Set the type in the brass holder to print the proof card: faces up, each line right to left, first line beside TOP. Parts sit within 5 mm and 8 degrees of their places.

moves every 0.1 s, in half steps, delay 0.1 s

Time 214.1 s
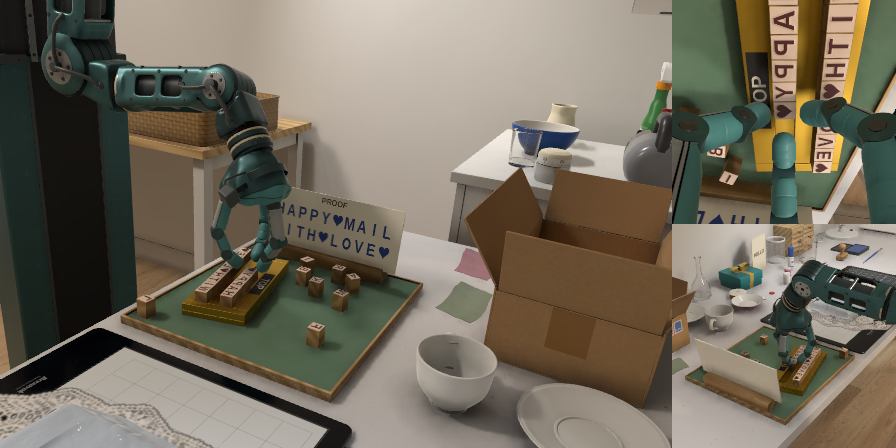C521 R474585443500600498429501570021t500479652i520511653m488507649e400527480

R531494489495550487500m495503503
R542500487494566482500
R547500485496576479500
R550500484499580476500m498501501
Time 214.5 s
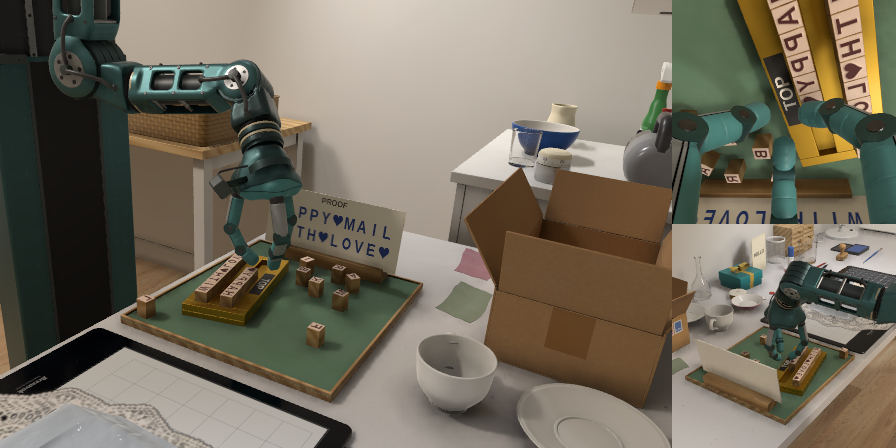C521 R482585440510599493467510594024t500479652i519511653m483510652e407527476

R550500484502580475500
R550500484502578473500
R550500484505578472500
R550500484508578469500
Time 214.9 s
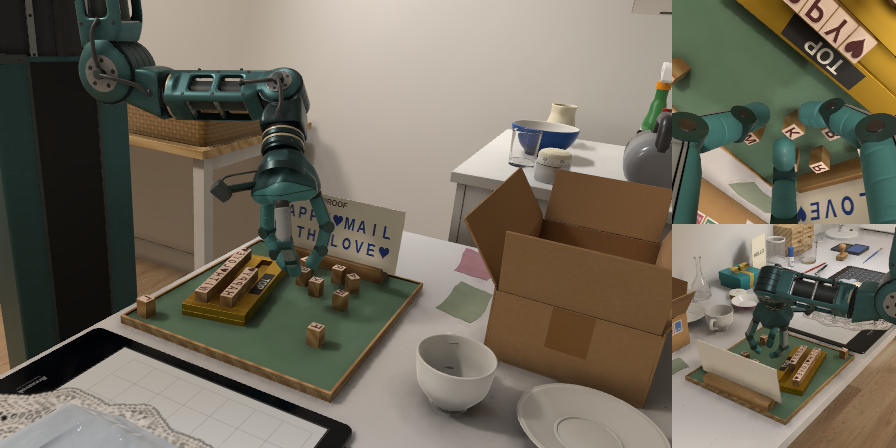C521 R493585436523596485526509596025t500479652i519511653m482510652e420527474

R550500484511578468500
R550500484516576467500
R547500485516572467500
R538502485514558471500
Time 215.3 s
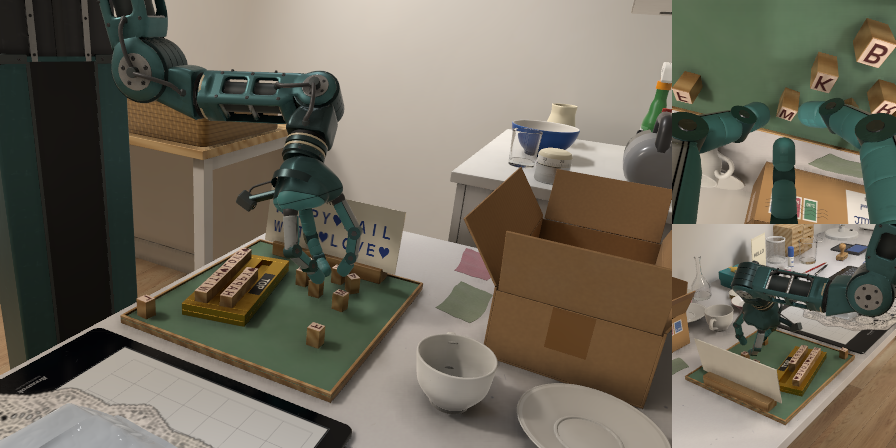C521 R504585432535591478573488567025t500479652i519511653m482510652e432525471

R528504490511542479500
R515504495507524488500
hold
hold
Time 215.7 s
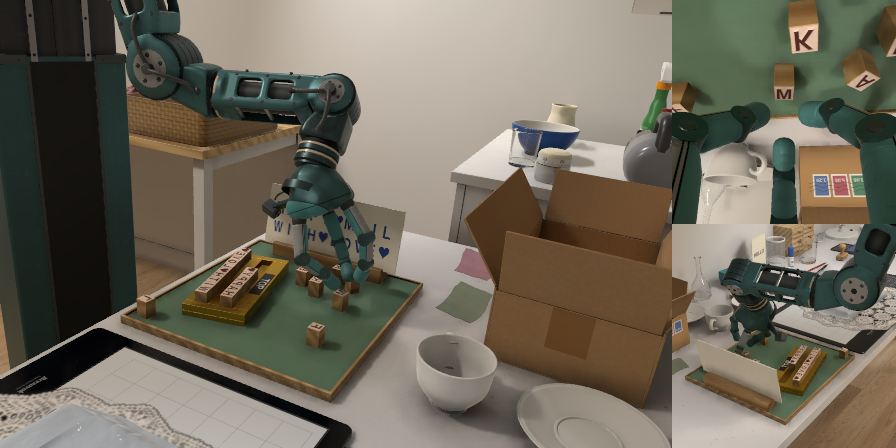C521 R508585431540588475584477549025t500479652i519511653m482510652e436524469

hold
R500512500500500500500
R501524498
R503528499
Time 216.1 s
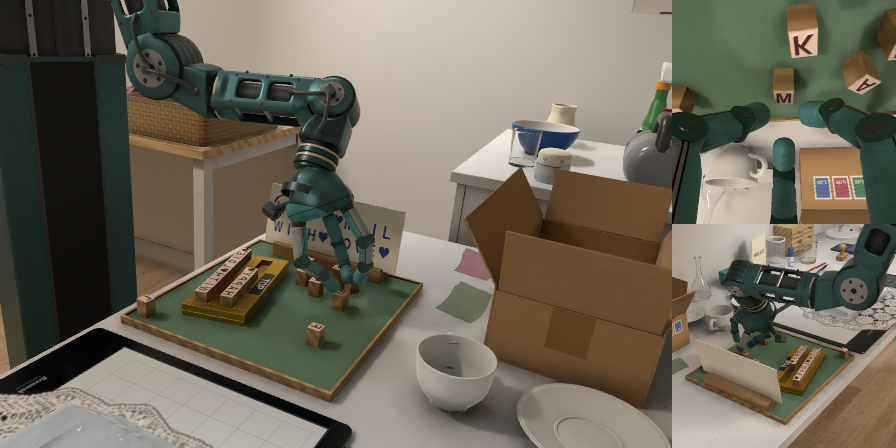C521 R508588431540588475584477550025t500479652i519511653m482510652e436524469

R500524500t500502501i497499500m502499500
R500514500t500504501i496497500m504497500
R500506500t500504500i496497500
R499502502t500506500i495497500m505497500
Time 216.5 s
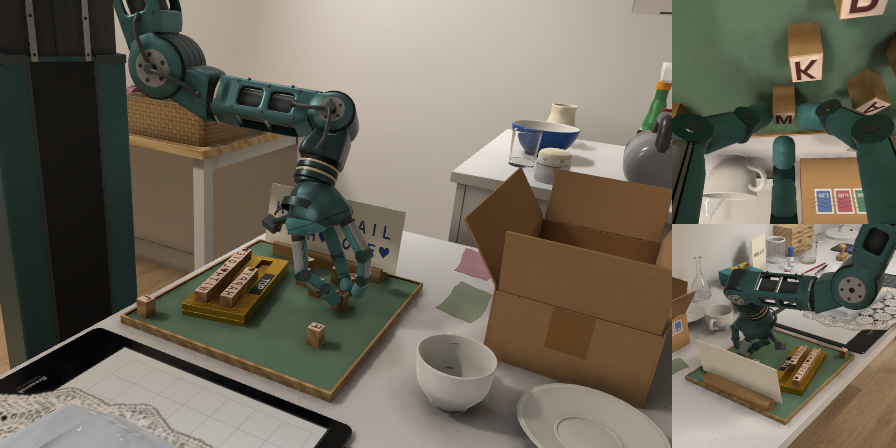C521 R508591431540588475584477550018t500482653i515509653m485509653e437524469

R497500501t500503499i497498499m502499499
R497492501t500505497i493496496m506497496
R497480501502504501500t500506496i492495495m506496496
R496460505508514501500t500508497i491495495m506496497
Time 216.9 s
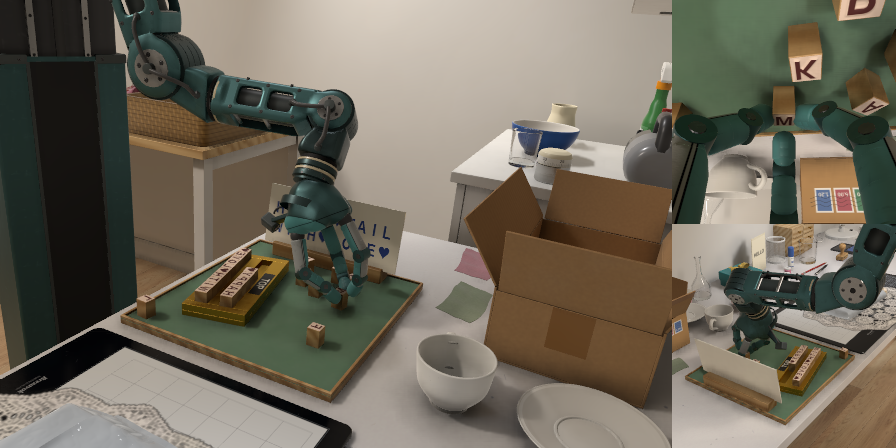C521 R508589431539588475584476549012t500483652i514508652m491505650e436524469

R490448509516530502500
R479460515525552493500
R470480520532572481500m501500500
R462496523534582471500
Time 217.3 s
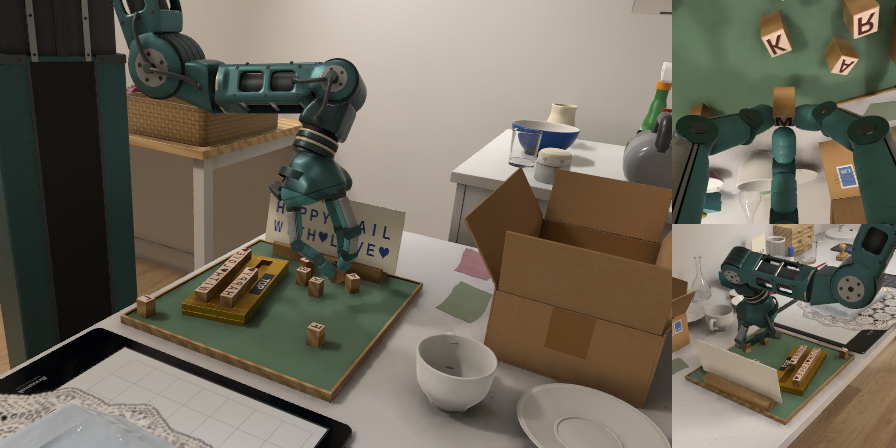C521 R504581434536590476593466511009t500484653i514508652m494504649e436524468

R463500526533584468500
R463500526532584474500
R464498524533586483500
R466500525535586493500
